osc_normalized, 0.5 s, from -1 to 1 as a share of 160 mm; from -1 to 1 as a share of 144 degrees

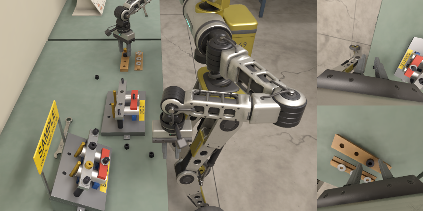R 353 -373 44, 0 0 -100, 64 -77 0, 47. L 240 450 173, 0 0 -100, 100 -10 0, 26. Base. Camera 355 1099 924, -9 -76 -65, -99 12 0

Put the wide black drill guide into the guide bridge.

[-0.001, -0.001, -0.065, 0.000, 0.000, 0.000, 0.88, 0.000, 0.000, 0.000, 0.000, 0.000, 0.000, 0.53, 0.000, 0.000, 0.000]
